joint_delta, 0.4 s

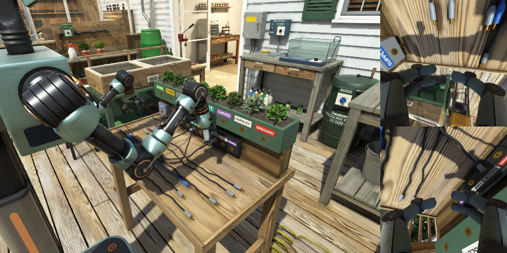R joints 27 -5 104 -11 -113 -42, 575 -230 150, 32 -8 -95, 76 62 20, 24, tips 0 -21 129, 12 20 131, -12 20 130. L joints 16 10 113 -7 -113 -10, 511 345 118, 26 28 -92, -96 13 -23, 24, tips 0 21 130, 12 -20 130, -12 -20 130. Torso joints 708. Base. Camera 13 -790 629, 55 69 -47, 77 -63 -3

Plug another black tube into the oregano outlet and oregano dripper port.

R462516520467499657501t500500500i500500500m500500500 L485533507533500570499t500500500i500500500m500499500 B500500500
